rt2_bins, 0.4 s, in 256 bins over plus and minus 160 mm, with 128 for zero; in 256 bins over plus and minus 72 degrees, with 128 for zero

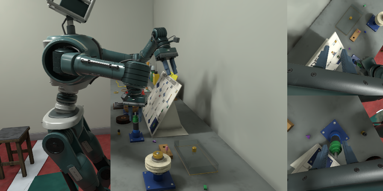R 314 -92 906, -1 0 -100, -93 37 1, 36. L 503 -39 1122, 23 -42 -88, -87 -49 0, 30. Base. Camera 294 -1113 1320, 6 96 -28, 100 -7 -3

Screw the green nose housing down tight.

0 128 128 128 128 128 116 254 128 128 128 128 128 128 184 128 128 128
